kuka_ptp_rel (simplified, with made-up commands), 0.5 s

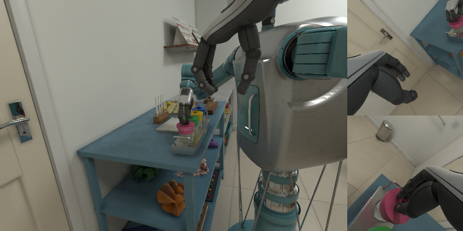R joints 49 43 -46 139 63 -81 7, 355 -88 133, 4 0 -100, 36 93 2, 11, tips 15 29 124, 22 51 125, 3 58 126. L joints 102 106 -52 137 117 -80 9, 299 337 331, 0 0 -100, -87 50 0, 34, tips 15 -22 124, 21 -71 125, 5 -72 126. Torso joints 272. Base. Camera 382 656 378, 3 -96 -28, -100 -1 -7

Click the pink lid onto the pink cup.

R: PTP_REL {A1 1.57, A2 -0.38, A3 0.68, A4 0.30, A5 1.55, A6 -1.26, A7 0.93}
R: GRIP(23.2)
R: SET_thumb({thumb_x -0.4, thumb_y -10.2, thumb_z 0.2})
R: SET_index({index_x 0.1, index_y 12.5, index_z 0.2})
R: SET_middle({middle_x -0.1, middle_y 10.9, middle_z -0.8})
L: GRIP(34.0)
